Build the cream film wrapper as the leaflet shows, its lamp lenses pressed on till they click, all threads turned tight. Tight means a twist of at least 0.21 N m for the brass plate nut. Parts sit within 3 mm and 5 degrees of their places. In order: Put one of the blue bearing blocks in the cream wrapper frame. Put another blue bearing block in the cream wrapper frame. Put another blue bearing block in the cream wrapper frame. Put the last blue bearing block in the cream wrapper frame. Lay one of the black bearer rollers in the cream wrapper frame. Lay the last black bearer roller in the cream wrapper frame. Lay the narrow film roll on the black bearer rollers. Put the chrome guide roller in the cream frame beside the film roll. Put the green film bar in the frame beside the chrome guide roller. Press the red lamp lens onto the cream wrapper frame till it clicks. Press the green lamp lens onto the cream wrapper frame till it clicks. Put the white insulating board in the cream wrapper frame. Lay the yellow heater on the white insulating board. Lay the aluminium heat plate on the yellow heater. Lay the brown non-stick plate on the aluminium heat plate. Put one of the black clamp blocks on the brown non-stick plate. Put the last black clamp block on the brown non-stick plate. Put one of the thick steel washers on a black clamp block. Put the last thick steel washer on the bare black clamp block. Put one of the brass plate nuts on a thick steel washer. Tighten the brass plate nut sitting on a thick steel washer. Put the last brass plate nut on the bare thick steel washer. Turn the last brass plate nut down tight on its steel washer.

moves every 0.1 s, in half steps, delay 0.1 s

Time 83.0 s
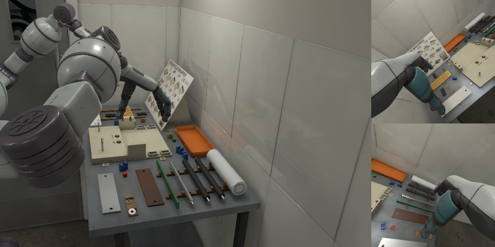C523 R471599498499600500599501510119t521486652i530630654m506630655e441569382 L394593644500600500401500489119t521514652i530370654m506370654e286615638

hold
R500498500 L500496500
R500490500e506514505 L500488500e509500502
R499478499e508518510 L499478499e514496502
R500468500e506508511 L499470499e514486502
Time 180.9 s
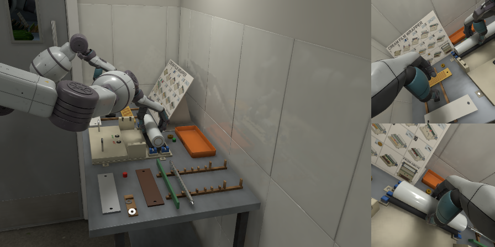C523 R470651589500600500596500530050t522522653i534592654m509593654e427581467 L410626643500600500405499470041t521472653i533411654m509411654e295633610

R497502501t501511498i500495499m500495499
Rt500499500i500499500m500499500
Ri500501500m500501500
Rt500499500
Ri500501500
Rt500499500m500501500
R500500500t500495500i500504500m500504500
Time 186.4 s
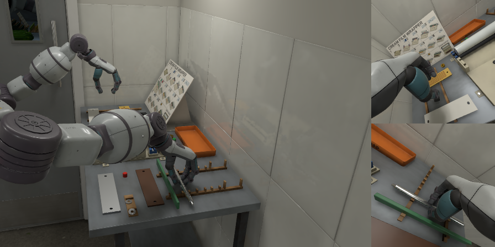C523 R503662505500600499595500530011t522542653i534573655m509574654e425578398 L410626643500600500405499470041t521472653i533411654m509411654e294633610

hold
hold
R500466500i498492497
R499432502e508466486
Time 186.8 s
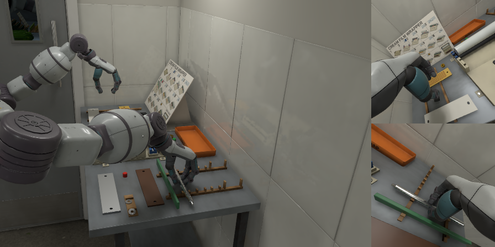C523 R503662505500600499595500530011t522542653i534573655m508574654e425578398 L410626643500600500405499470041t521472653i533411654m509411654e294633610

R497402505e513454486
R489400515e511458493
R471418541501500498500e513472510
R455444569500500496500e515490530
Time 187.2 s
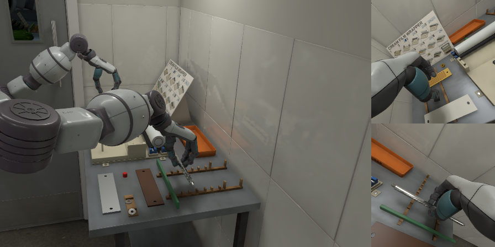C523 R502642507501600500596499530011t521542653i533573655m508574654e427571396 L410626642500600500405500470041t521472653i533411654m509411654e294633610

R442476587501500494500e515508546
R441490593501500494500e513514556
R439496592501500494500e512518563
R438500591503500495500e510520566
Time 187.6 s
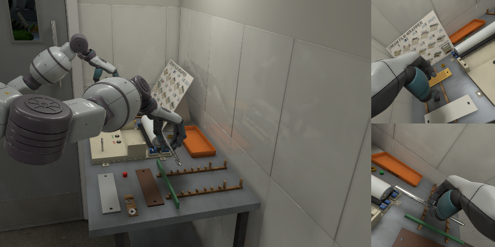C523 R490637526505600501595495530011t521542653i533573655m508574654e430571404 L410626643500600500405499470041t521472653i533411654m509411654e295633610

R436502590503500495500e509520568
R438498591502500492500e509518572
R438500591501500494500e506520577
R439500592501500494500e502520580
